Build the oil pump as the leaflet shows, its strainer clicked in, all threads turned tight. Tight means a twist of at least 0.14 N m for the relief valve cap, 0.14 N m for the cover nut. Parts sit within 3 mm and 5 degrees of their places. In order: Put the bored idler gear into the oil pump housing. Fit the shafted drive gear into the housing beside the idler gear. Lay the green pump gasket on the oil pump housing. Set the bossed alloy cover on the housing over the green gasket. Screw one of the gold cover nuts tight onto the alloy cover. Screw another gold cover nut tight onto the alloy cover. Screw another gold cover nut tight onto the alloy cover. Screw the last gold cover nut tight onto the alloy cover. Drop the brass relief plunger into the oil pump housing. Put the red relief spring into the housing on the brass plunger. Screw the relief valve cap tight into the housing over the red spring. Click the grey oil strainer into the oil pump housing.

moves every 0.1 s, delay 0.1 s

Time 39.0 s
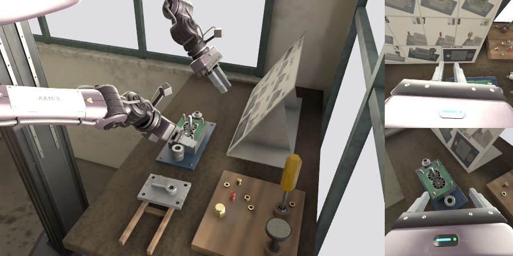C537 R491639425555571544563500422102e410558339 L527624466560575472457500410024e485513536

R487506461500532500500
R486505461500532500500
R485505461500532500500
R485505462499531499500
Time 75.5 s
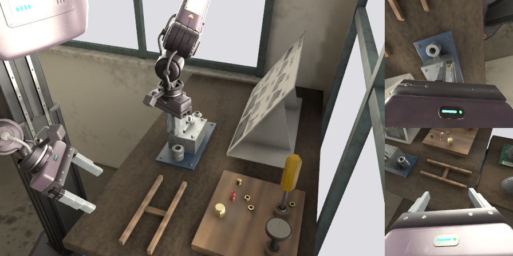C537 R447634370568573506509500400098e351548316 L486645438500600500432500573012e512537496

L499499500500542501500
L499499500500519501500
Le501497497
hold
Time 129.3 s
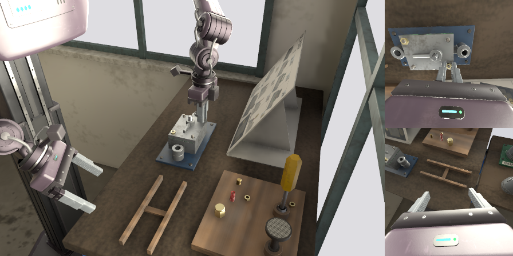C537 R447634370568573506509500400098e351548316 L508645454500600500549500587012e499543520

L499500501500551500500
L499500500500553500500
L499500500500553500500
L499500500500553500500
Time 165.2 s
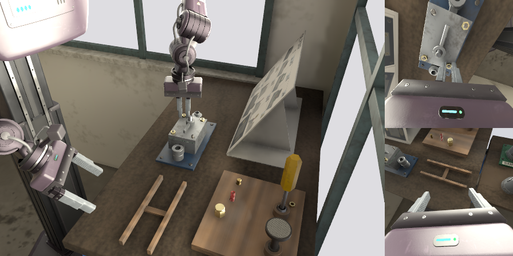C537 R447634370568573506509500400098e351548316 L493645459500600500404500530012e499534522

L499499500500557500500
L499499500500544500500
L499499500500520500500
L499499500500505500500
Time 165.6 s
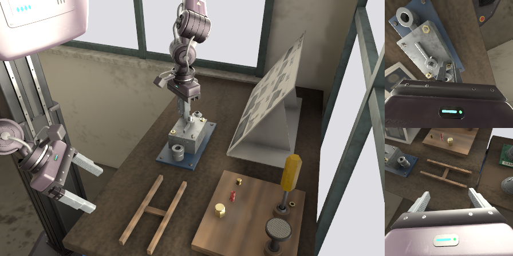C537 R447634370568573506509500400098e351548316 L493645459500600500445500583012e499534522

hold
hold
L499499500500500500510
L499499500500500500508
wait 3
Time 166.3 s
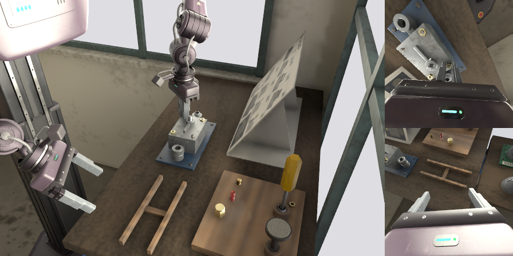C537 R447634370568573506509500400098e351548316 L493645459500600500449500586012e499534522

hold
L499500501500487500500
L499500501500463500500
L499500501500448500500
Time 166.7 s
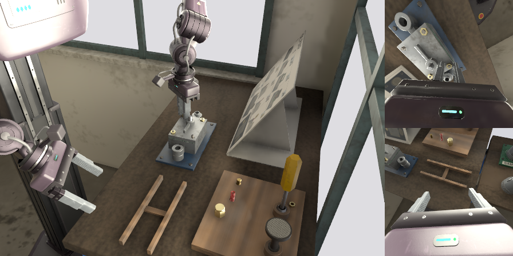C537 R447634370568573506509500400098e351548316 L493645459500600500442500581020e499534522

L499499501500444500500e501500497
L499499500500444500500
L499499499500444500500
L499500501501443500500
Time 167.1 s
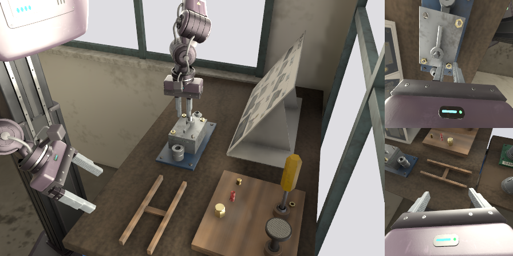C537 R447634370568573506509500400098e351548316 L493645459500600500400500501020e499535522

L499500501501443500500
L499499500500444499500
L499499501500443499500
L499500501500443500500e501499499
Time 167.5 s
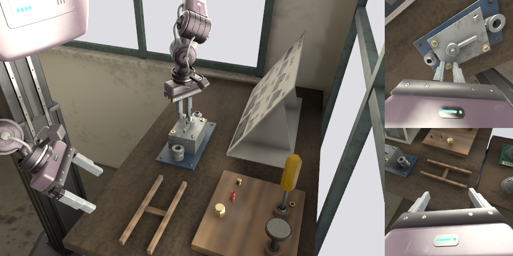C537 R447634370568573506509500400098e351548316 L493645459500600501427500432020e499536522

L500500500500444500500
L500499499500444499500
L498500501500443500500
L499499501500443500500
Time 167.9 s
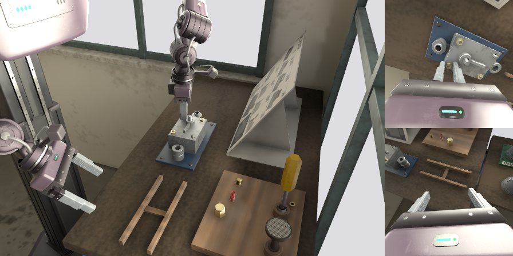C537 R447634370568573506509500400098e351548316 L494645459500600501505501400020e499536522

L499499500500444500500
L499500500500444500500
L499500501500443500500e500500499
L499499501500443500500
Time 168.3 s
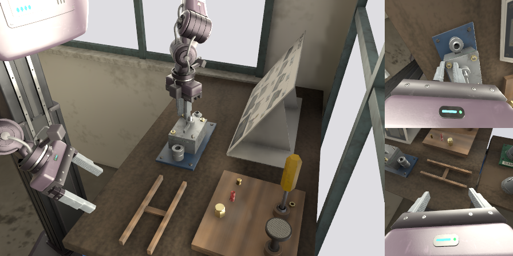C537 R447634370568573506509500400098e351548316 L493645459499600500580501440020e498537523

L499499500500444500500
L499500500501444500500
L500499500501443500500
L499499500500443500500
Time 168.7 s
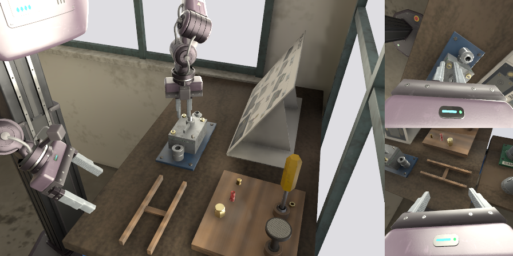C537 R447634370568573506509500400098e351548316 L493645459499600500597501522020e497538523

L499500500500443499500e501500500
L499500501500456499480
L500499500500480500500
hold
